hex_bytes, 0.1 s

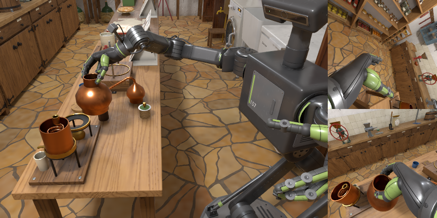R -264 419 852, -42 73 -54, -78 1 63, 52, tips 15 13 124, 23 79 125, 5 81 125, -10 43 56, -22 42 51. L 188 303 324, -96 20 20, 10 -42 90, 96, tips 15 12 123, 21 -106 124, 4 -106 125, -13 -107 122, -28 -104 102. Base. Camera 699, 0 55 84, 100 1 0

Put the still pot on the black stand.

87189C8787E27F48329CE7FA7D280D7FE813806802818806800800800800800800800800800800800800000800800800800800800800800800800800800800800800800800800
